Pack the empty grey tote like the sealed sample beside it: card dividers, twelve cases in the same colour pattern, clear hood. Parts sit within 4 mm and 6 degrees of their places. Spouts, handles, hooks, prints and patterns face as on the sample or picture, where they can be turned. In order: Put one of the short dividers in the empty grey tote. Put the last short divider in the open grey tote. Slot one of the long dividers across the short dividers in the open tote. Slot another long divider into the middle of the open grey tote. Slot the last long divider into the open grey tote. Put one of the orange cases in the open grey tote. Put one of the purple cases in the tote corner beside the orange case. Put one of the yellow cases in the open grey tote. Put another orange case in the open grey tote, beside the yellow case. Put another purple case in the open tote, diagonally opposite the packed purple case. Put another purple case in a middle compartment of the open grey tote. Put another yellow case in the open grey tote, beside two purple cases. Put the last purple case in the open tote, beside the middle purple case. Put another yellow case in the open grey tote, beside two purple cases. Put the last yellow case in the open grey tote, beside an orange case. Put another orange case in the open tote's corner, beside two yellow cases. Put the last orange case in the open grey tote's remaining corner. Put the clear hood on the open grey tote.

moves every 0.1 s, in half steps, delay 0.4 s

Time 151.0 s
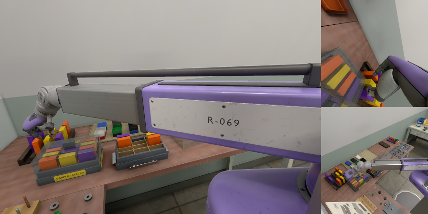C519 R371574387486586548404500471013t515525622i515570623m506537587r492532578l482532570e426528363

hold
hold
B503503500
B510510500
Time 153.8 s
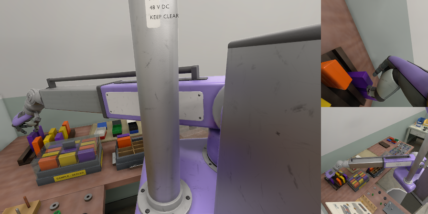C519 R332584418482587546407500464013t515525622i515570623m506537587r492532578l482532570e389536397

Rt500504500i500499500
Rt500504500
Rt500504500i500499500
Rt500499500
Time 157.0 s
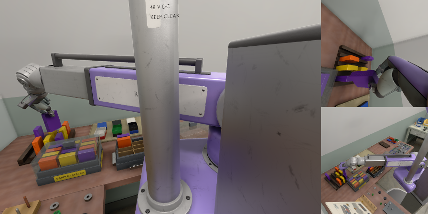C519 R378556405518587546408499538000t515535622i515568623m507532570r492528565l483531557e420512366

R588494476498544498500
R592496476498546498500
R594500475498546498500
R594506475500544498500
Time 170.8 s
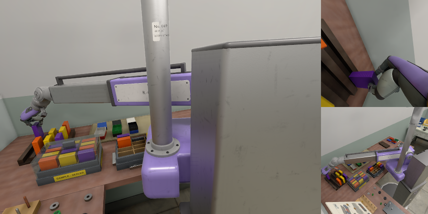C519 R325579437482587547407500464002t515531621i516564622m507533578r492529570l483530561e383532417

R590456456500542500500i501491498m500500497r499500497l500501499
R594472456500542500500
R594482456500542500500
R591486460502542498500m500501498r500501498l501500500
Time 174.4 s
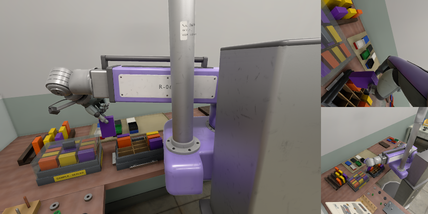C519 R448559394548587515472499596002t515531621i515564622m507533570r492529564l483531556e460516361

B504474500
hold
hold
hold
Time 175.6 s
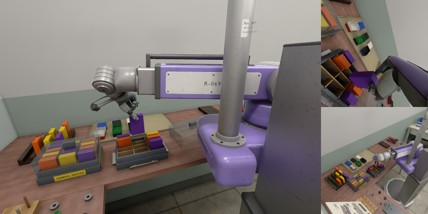C519 R472562397548587515472499596002t515531621i515564622m507533570r492529564l483531556e484518364

R502522500
R502508500
hold
hold
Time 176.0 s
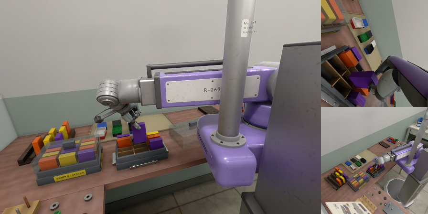C519 R473572396548586515472499596002t515532621i515564622m507533570r492529564l483531556e485526363

R500506502498500500500
R500514502496500497500
R500520502
R500524502t501511497i501492498
R502532502t501510497i501493498
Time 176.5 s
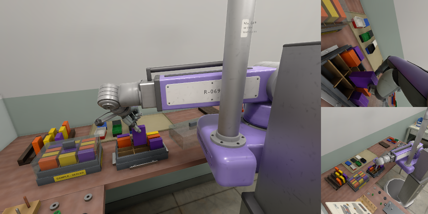C519 R473573396548587515472499596002t516531622i516563622m507533570r492529564l483531556e485527363

R502540502t501509498i501494499
R502540500t501508498i501495499
R502538500m500500501l501500501
R502530500t500507498i500496499l501500502
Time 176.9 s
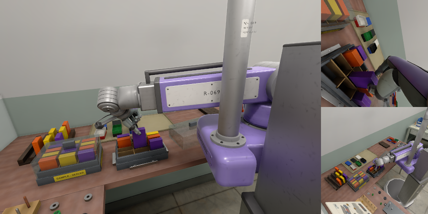C519 R472578396549586513472501596002t516530622i516563622m507533570r492529564l483531556e484531364

R502524502t500505498i500497499l500500502
R502514502t500502500i500499500r500500499l500500501
R502510500t500499500i501500500m500500499r500500499l500500499
Ri500501500r500500499
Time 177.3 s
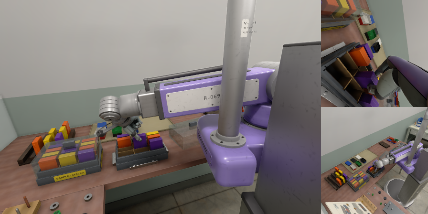C519 R472586396549586513472501596003t516530622i516563622m507533570r492529564l483531556e484537364

R502500498t500499500r499500500
Ri499501500r499500500
Rt501497500i500503500r500500501
R502500500t500495500i500506501m500500504r500500503l500500502
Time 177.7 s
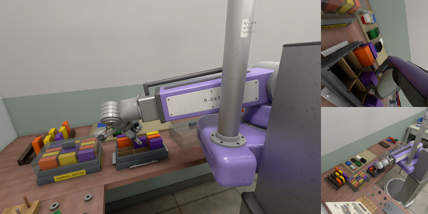C519 R472589396549586513472501596005t515529622i516564623m507533570r492529564l483531556e484539364

Rm500501506r500501507l500500508
Rm500502511r500501505l500499509
Rm500501506l500501507
Rm500501503r500501503l500501503
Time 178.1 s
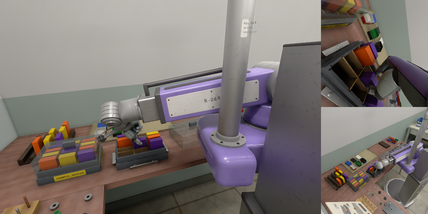C519 R472589396549586513472501596008t516527622i515566623m507533570r492529565l483531556e484539364

R502494500t500501500i500499500m499502507r499501503l500501502
R502474500500498500500i499500500r499501503l500501502
R498450502500494500500r499501503l500501502
R474438507500484500500l500501502
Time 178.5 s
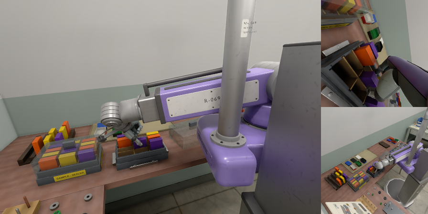C519 R472589396549586513472501596014t515524622i516571623m507534580r492530571l482531564e484539364

R448440517500472500500r500500502l500501502
R418458525500462500500l500501502
R403478531500458502500r500500501
R396492531502458502500r500500501
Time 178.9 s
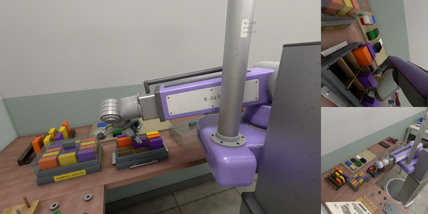C519 R472583396549586515469501595014t515524622i515571623m506536586r491531575l482532567e484533364

R398496534502456502500l501500501
R403496531502456502500
R405496531500454502500
R407498529500454502500l500500501
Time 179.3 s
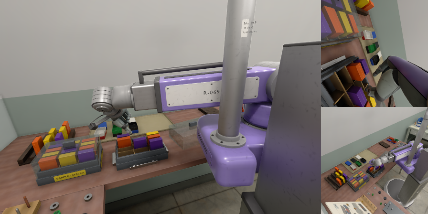C519 R456576401544586525447502585014t515524622i515571623m506536586r491531577l481533569e475529366

R409498530500454502500
R409498528499456504500l500500501
R411498530499456504500
R411500530500456502500
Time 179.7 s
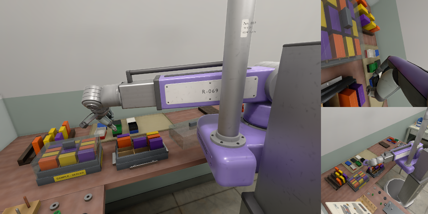C519 R434575408534586538423502564014t515524622i515571623m506536586r491531578l482533569e466528372

R411500530500454502500
R411500530500454502500
R411500532499456504500
R409500532499456504500
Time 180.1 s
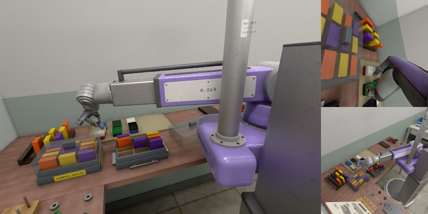C519 R418575413522586545409501542014t515524622i515571623m506536586r491532578l482532570e458528380

R404500533499456504500
R402500535500456502500
R400500536500456502500
R398502536500456502500
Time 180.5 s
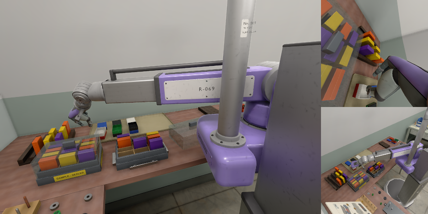C519 R398575419506586550401501511014t515524622i515571623m506536586r491532578l482532570e448528390

R402506535500458502500
R417516529500466502500
R437526523498474502500
R465522514498484502500
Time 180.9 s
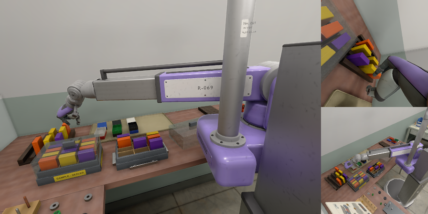C519 R381575425494586550401501486014t515524622i515571623m506536586r491532578l482532570e434528402

hold
R502500500500498502500
R504498499
hold
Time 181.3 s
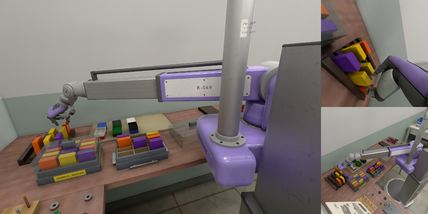C519 R365579430483587547406501466014t515524622i515571623m506536586r491532578l482532570e422532412

hold
hold
R500498498
hold
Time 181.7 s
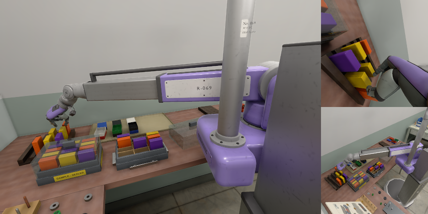C519 R364580430482587547407500464014t515524622i515571623m506536586r491532578l482532570e423532412

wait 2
R501510504
R501522506
R501532506
R502534502t500503500i501495500
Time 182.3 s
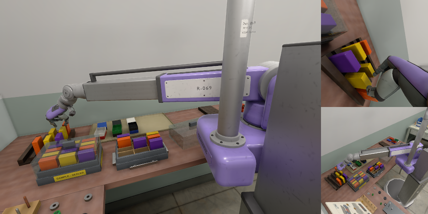C519 R364580430482587547407500464014t515524622i515571623m506536586r491532578l482532570e423532412

R502528500t500506499i501492499
R502518500
R502508500t499505500
Rt499500500i500503501
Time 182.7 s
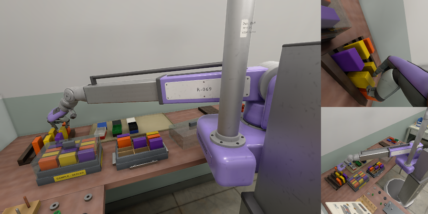C519 R364585431482587547407500464013t515525622i515570623m506536586r491532578l482532570e422537413

Rt500504499i500498500m500500499r500499498l501500500
Rt501508497i501492499m501498496r500499496l501499497
Rt501512496i501488497l502499496
Rm500498496r500499496
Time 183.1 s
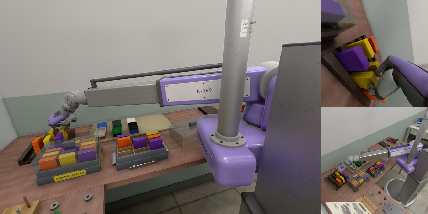C519 R364588431482587547407500464006t515529622i515565623m506536587r491532578l482532570e422540413

Rt501513496i502489497m500498496r500499496l502500496
R502490500m500498496r500499496l501499496
R502478500m500499496r500499496l501499496
R502460500m500499496r500499496l500499496
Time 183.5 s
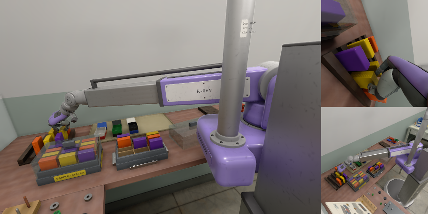C519 R364588431482587547407500464003t515531621i516564622m507534583r491530575l483531566e422540413

R502444500i501488498m500499496r500499496
R502422500m500499496r500499496l500500498
R502404500m500499496r500500496l501501498
R515396495500506500500m500500497r500500496
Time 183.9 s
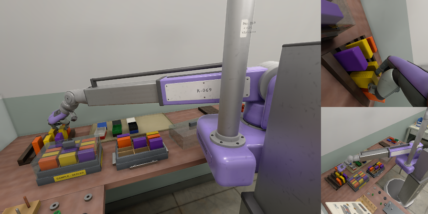C519 R364585431482587547407500464002t515532621i516564622m507533578r491529571l483530561e422537413

R540404483500520500500
R570430472500532500500m500501498r500500497
R592460462500540500500
R605484461500542500500m500501498r500500497
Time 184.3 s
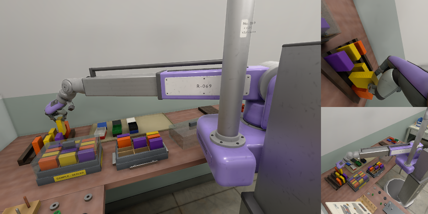C519 R365568430482587547406500465001t515531622i516563622m507531573r492529567l484531557e423522413

R607494459500544500500
R603498460500544500500
R599500462500544498500
R596500463500544498500
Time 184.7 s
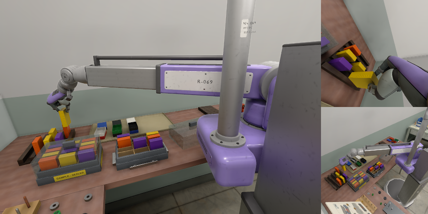C519 R380559424493587549401500487002t515531622i516563622m507533571r492529565l484531557e436515401

R596498463500544498500
R596500465500544498500
R594500465500544498500
R594500467500544498500
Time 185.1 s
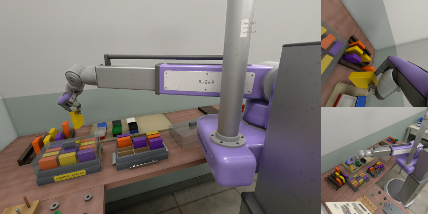C519 R400559417507587549401500516002t515531622i516563622m507533570r492528565l484531556e449515387

R592500466500544498500
R594500467500544498500
R594502465500544498500
R596502465500544498500
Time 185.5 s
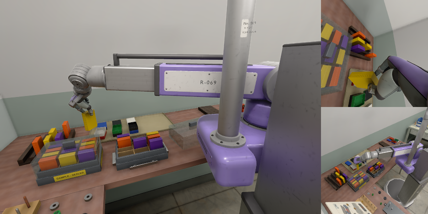C519 R418559410521587545410499543002t515531622i516563622m507533570r492528565l484531556e459515376

R596502465500544498500
R598502465500544498500
R602504464498544498500
R607504463498544498500
